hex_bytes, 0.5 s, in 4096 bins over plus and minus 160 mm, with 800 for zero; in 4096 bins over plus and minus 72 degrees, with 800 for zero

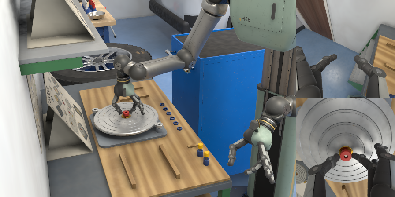R -133 825 1522, 0 100 1, 100 0 9, 30, tips 0 -24 145, 23 79 145, 0 23 146, -23 78 145. L 265 738 971, -60 59 -54, -67 0 75, 44, tips 0 32 145, 23 -103 129, 0 -30 146, -23 -103 129. Base. Camera 916, -2 45 89, 100 4 0

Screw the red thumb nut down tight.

80D8007FC8007FF198AD98007EF80080091175280081A7FE80091E74F800800800800800800A57800800800800800800800800800800800800800800800
